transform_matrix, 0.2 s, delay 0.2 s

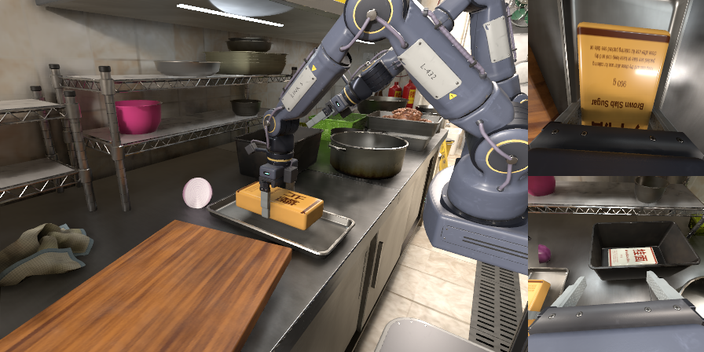R 549 -13 235, 77 0 -64, 7 -99 8, 110. L 500 290 51, 0 0 -100, 0 -100 0, 100. Camera 106 904 406, 55 -76 -35, -81 -59 2
right matrix: 0.638 0.070 0.767 0.549 0.109 -0.994 0.000 -0.013 0.762 0.083 -0.642 0.235; gripper: 0.110
left matrix: 1.000 -0.005 -0.002 0.500 -0.005 -1.000 0.001 0.290 -0.002 -0.001 -1.000 0.051; gripper: 0.100

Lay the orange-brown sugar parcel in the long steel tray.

left matrix: 1.000 -0.005 -0.001 0.500 -0.005 -1.000 0.001 0.290 -0.001 -0.001 -1.000 0.027; gripper: 0.083
